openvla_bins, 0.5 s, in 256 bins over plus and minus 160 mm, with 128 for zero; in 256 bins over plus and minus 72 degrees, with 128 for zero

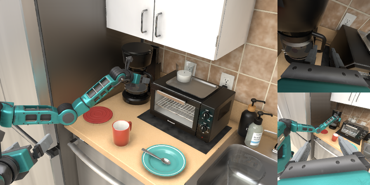R -305 147 770, 10 -26 96, 95 -26 -17, 94. L 26 -67 1428, 60 8 80, 76 24 -60, 43. Camera 838, 3 -87 -50

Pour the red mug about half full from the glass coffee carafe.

128 128 128 128 128 128 255 147 134 153 145 140 117 117
